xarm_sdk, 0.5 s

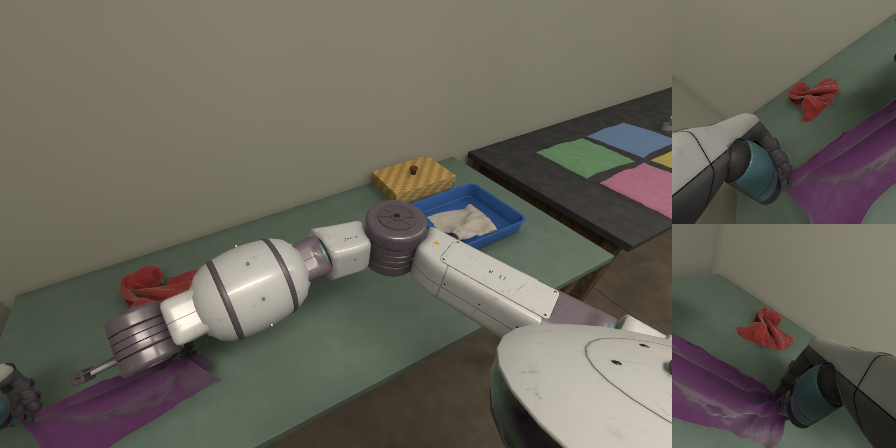R 736 326 139, 0 0 -100, 98 -21 0, 0, tips 22 53 151, 30 70 154, 6 67 152. L 786 602 140, 0 0 -100, -98 20 0, 0, tips 22 -53 151, 29 -69 154, 6 -66 153. Base. Camera 242 221 773, 64 -41 -65, -57 -82 -5
right.set_servo_cartesian([736.4, 325.7, 139.1, 179.8, 0.0, 78.1])
right.set_gripper_position(0)
right.move_thumb(22.0, 53.3, 150.9)
right.move_index(30.2, 70.4, 154.4)
right.move_middle(6.1, 67.0, 152.2)
left.set_servo_cartesian([785.9, 602.1, 139.5, 179.9, -0.1, -101.6])
left.set_gripper_position(0)
left.move_thumb(22.2, -52.8, 151.0)
left.move_index(29.0, -69.4, 154.4)
left.move_middle(6.4, -66.4, 152.6)
base.move(0.0, 0.0, 0.0)

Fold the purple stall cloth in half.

right.set_servo_cartesian([743.9, 318.9, 193.1, 179.8, -0.1, 78.5])
right.move_thumb(24.0, 68.8, 144.9)
right.move_index(29.3, 55.1, 148.7)
right.move_middle(6.3, 64.0, 151.3)
left.set_servo_cartesian([792.9, 596.7, 193.2, 179.8, -0.1, -101.1])
left.move_thumb(23.6, -68.6, 144.8)
left.move_index(28.8, -54.1, 148.2)
left.move_middle(6.5, -62.8, 151.3)
base.move(0.0, 0.1, 0.0)
